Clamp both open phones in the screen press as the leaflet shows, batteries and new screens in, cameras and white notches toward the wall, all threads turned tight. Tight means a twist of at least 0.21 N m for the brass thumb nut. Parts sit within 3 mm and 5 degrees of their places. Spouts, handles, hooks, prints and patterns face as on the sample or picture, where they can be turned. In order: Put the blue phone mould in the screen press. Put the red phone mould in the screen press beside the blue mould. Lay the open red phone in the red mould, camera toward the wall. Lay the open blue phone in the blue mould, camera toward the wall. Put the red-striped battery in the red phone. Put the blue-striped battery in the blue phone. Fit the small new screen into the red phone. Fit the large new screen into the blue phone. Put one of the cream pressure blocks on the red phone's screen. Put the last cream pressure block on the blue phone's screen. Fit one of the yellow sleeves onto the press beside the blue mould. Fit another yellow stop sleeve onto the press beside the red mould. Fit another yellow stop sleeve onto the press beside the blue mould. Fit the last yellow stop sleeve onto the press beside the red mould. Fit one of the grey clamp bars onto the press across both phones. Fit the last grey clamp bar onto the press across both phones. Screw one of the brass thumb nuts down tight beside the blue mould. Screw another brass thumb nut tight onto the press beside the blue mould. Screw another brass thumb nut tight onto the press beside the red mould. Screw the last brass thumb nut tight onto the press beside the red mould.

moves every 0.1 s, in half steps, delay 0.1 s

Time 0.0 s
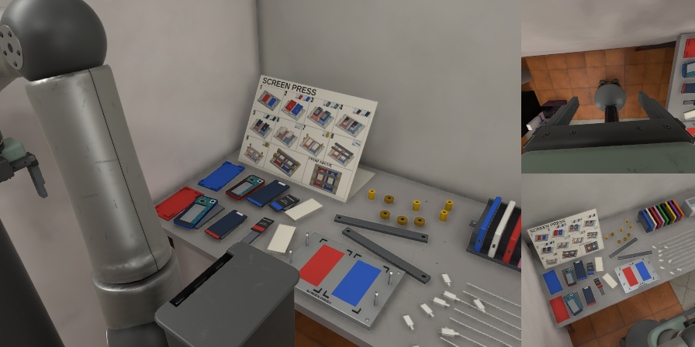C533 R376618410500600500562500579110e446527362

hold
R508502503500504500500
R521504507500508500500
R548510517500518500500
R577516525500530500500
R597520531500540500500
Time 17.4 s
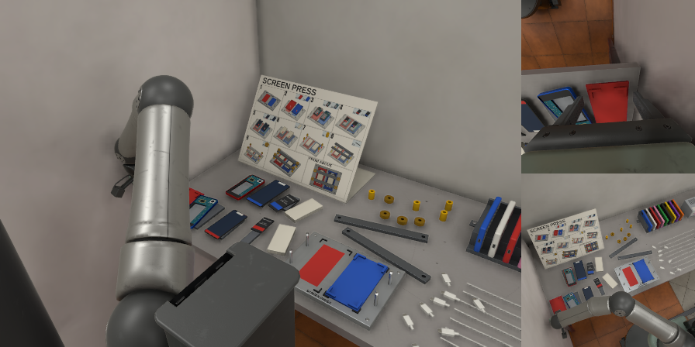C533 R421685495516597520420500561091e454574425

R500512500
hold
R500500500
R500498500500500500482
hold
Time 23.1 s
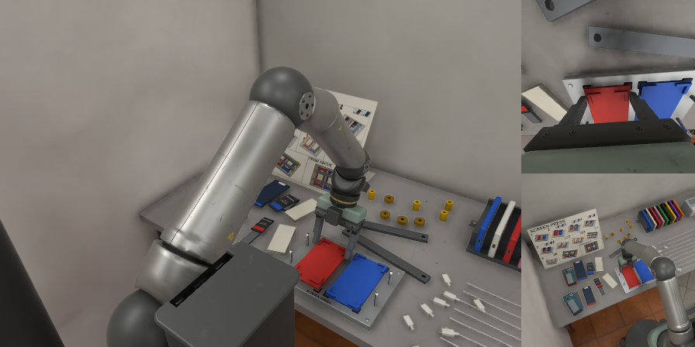C533 R535683442480596481578504437079e505565402

R504500498499500498500
R502500499498500496500
R502502499496500495500
R499502498496500495500
hold
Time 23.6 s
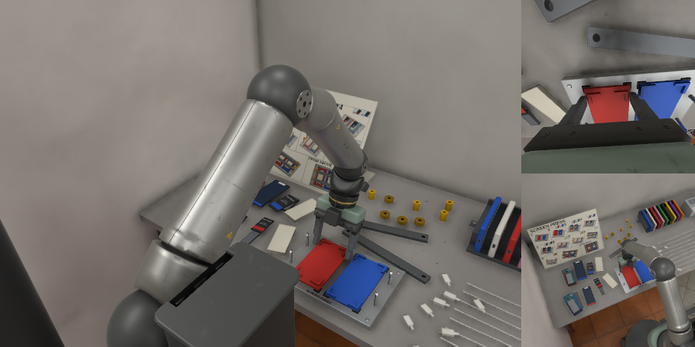C533 R535684442483597481578501437079e504564403

R499500498500500500500
R500502500
hold
hold
hold
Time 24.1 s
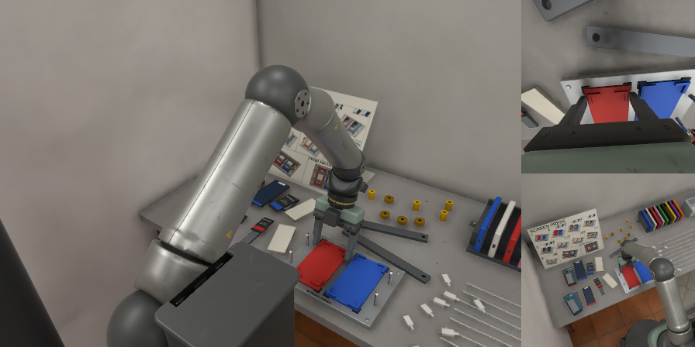C533 R535684442484597480578500437079e504564403

R500500500500500500510
R500500500500500500506
hold
hold
R503494505
R509484514
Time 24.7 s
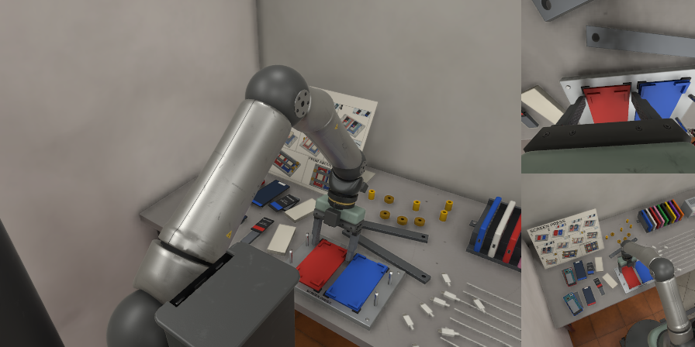C533 R535684442484597480578500437085e504564403

R516470528
R517458545
R499462563504500498500
R465480575505502496500
R438494583506502495490
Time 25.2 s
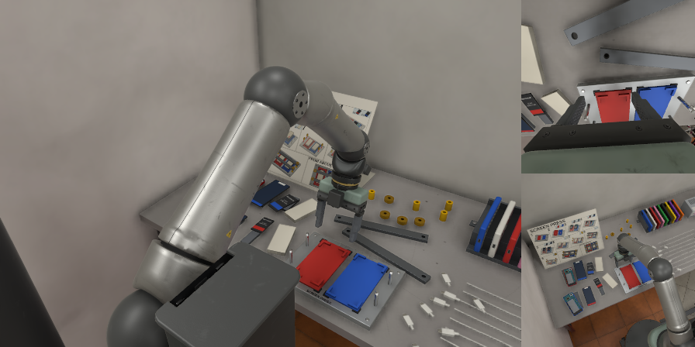C533 R537676452484597481578500437085e502565405

R424502590508502494500
R418504593508504494500
R416504594508504494500
R416506594507502492500
R416506594509502491500
